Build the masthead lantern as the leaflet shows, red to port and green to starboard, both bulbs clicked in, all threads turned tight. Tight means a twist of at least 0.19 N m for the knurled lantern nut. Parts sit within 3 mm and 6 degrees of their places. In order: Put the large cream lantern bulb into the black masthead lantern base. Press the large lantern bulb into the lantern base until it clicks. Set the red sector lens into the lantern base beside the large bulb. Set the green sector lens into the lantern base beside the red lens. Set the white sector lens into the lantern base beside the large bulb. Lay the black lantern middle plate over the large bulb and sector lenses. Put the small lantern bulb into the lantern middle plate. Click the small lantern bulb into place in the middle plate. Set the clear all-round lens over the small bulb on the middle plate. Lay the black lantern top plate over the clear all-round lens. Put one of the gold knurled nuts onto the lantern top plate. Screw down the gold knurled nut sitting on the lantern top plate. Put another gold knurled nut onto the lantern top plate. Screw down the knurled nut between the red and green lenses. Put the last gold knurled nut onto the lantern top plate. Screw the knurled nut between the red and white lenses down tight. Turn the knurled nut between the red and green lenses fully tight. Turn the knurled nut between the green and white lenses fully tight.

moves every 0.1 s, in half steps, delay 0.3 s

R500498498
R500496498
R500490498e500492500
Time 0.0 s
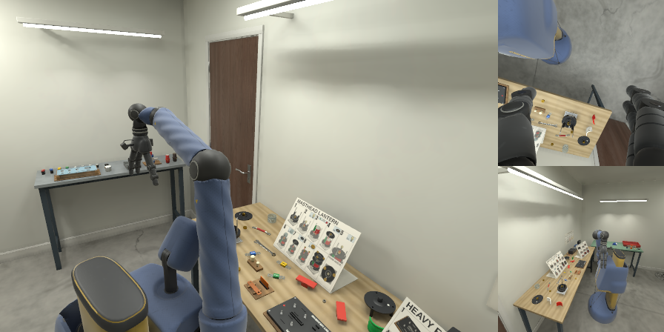C519 R393611536500600500427500569153t500408677i515590678m485590678e474570448

R497480496e500480500
R497470496e500470500
R497464496e500464500
R500456498e500460502
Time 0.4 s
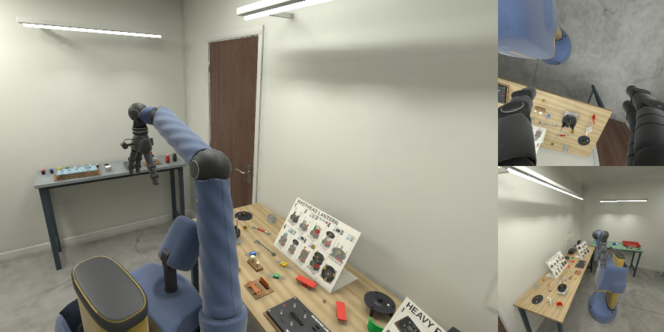C519 R393609536500600500427500569153t500408677i515590678m485590678e474569448

R500448498e503458504
R500446498e503458506
R497448496e503458504
R497454496e500458502
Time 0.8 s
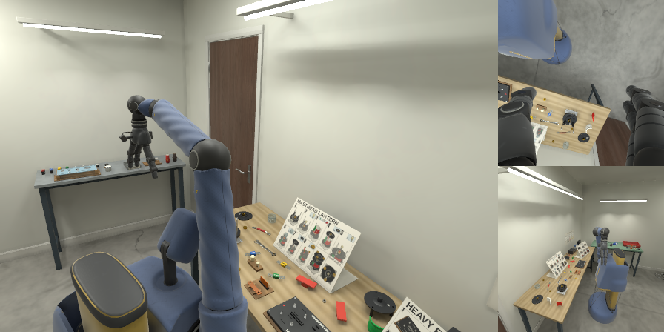C519 R393600536500600500427500569153t500408677i515590678m485590678e475561448

R498456498e500458502
R500456498e500458502
R500458498e500458500
R499456496e500458500
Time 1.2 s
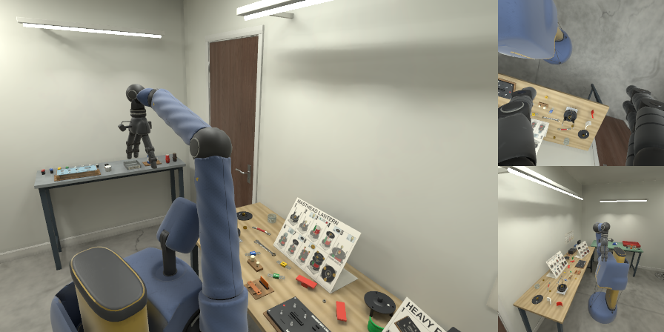C519 R393590536500600500427500569153t500408677i515590678m485590678e475552449

R499456496e500458500
R500458498e500458500
R498460498e500458500
R498456498e500458502
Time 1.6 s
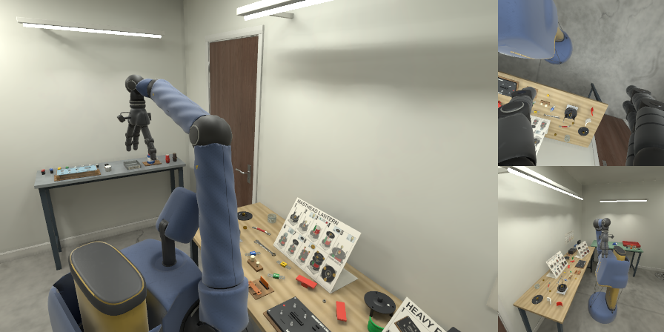C519 R393581536500600500427500569153t500408677i515590678m485590678e475543448

R497454496e500458502
R499456496e500458500
R499460496e500458498
R500456498e500458500
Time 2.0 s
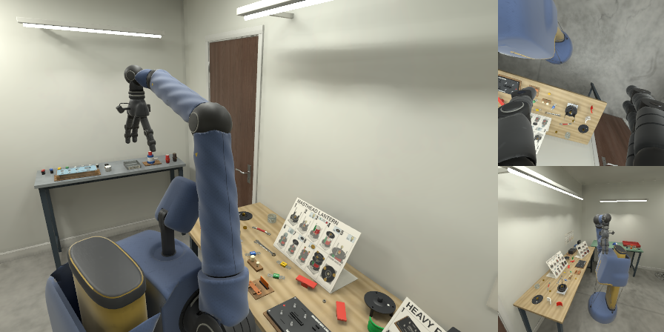C519 R393572536500600500427500569153t500408677i515590678m485590678e475534449

R498454498e501458504
R498454498e501456504
R499456496e500456500
R499456496e500456498
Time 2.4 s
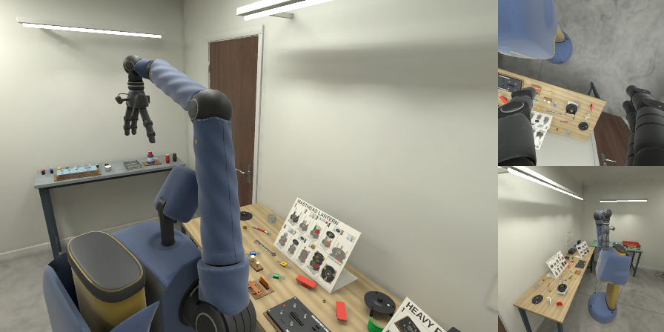C519 R393563536500600500427500569153t500408677i515590678m485590678e475526449

R499454496e500458500
R497456496e500458502
R498458498e500458502
R498456498e500458502
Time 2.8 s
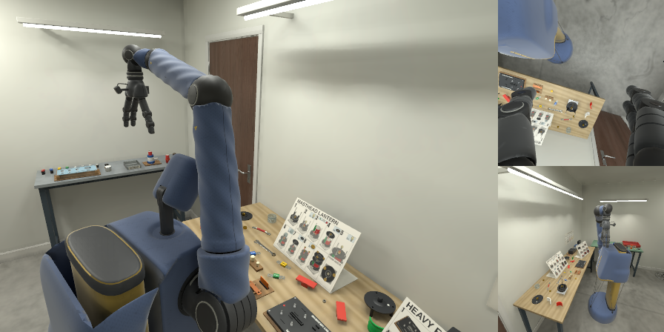C519 R393554536500600500427500569153t500408677i515590678m485590678e475516448

R499456496e500458500
R499460496e500458498
R499468496e497456494
R497474496e497464494
